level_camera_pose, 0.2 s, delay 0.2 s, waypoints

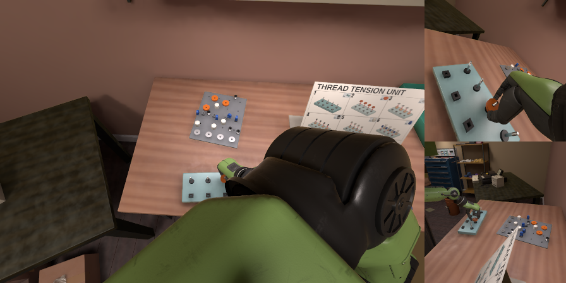R 49 727 229, -3 100 -2, -54 0 84, 16, tips 15 25 124, 15 68 125, 6 45 63, -10 43 56. Base. Head -40 62. Camera 785, 0 88 47, 100 0 0
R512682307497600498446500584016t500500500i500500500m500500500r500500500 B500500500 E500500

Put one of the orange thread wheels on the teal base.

R512685307497600498447500585001t501515496i502485496 E504500
